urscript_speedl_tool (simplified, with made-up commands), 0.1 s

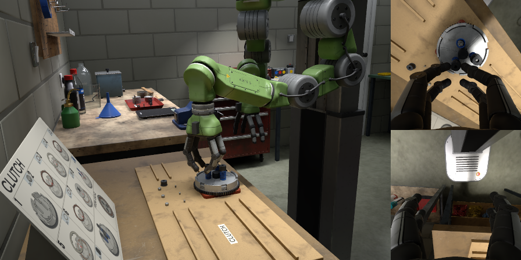R 197 374 1284, 0 100 0, 38 0 -93, 126, tips 18 -74 147, 18 74 147, -18 74 147, -18 -74 147. L 14 338 871, 0 100 0, 85 0 -52, 19, tips 19 17 146, 18 -18 146, -18 -17 146, -18 16 147. Base. Camera 430, -1 26 97, 100 4 0

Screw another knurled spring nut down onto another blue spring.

right: speedl(in_tool([0.000, 0.000, 0.000, 0.00, 0.00, 0.00]), a=5)
right: rq_move(0)
right: set_thumb([0.000, 0.000, 0.000])
right: set_index([0.000, 0.000, 0.000])
right: set_middle([0.000, 0.000, 0.000])
right: set_ring([0.000, 0.000, 0.000])
left: speedl(in_tool([0.002, 0.027, -0.002, 0.00, 0.01, -1.60]), a=5)
left: rq_move(230)
left: set_thumb([0.000, -0.015, 0.000])
left: set_index([0.000, -0.013, 0.001])
left: set_middle([0.000, 0.016, 0.000])
left: set_ring([0.000, -0.014, 0.000])
set_base([0.000, 0.000, 0.00])
